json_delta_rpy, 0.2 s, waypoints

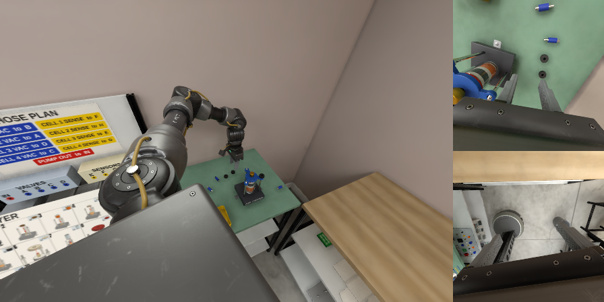R 421 -472 1320, 0 0 -100, 0 -100 0, 110. L 470 549 1011, 0 -1 -100, 13 99 -1, 42. Head 56 41. Camera 97 70 1634, 42 63 -65, 83 -56 0

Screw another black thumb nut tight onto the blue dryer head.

{"right": {"position": {"x": 0.3, "y": 0.3, "z": -0.3}}, "left": {"position": {"x": -13.7, "y": 33.3, "z": -42.2}, "rotation": {"roll": 0.3, "pitch": -0.4, "yaw": 28.5}}}
